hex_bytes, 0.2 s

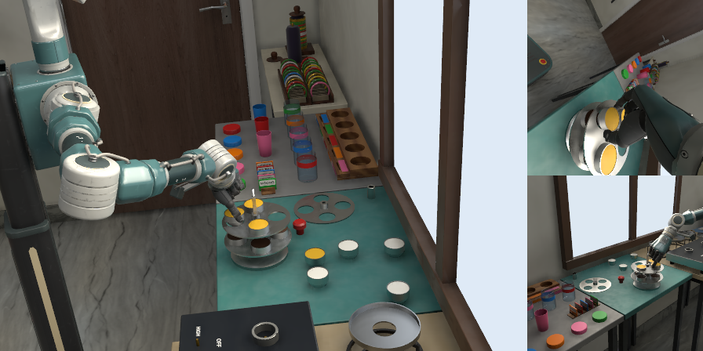R -141 815 1421, 33 94 11, -33 0 94, 29, tips 15 17 124, 15 75 125, 7 45 63, -10 42 56, -22 42 51. Base. Camera 1745, -4 46 89, 100 9 0

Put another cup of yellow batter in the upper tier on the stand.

8137FE838800800800DD4800800800800800800800800800800800800800800800800800800
